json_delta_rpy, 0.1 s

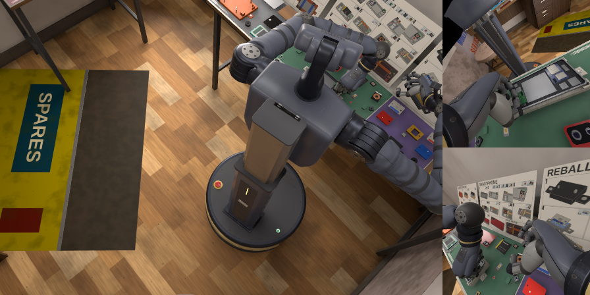R 486 -220 957, -8 79 -61, 99 11 0, 26, tips 16 18 106, 16 76 108, 6 44 75, -10 40 66, -21 39 59. L 415 -38 838, 4 14 -99, 99 -11 3, 0, tips 18 -35 106, 19 -55 108, 6 -44 68, -10 -41 61, -22 -40 55. Base. Camera -596 -141 2164, 33 22 -92, 62 -79 4

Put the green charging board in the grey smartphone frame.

{"left": {"position": {"x": 0.1, "y": -1.0, "z": -0.5}, "rotation": {"roll": -0.2, "pitch": 0.0, "yaw": -0.4}}}
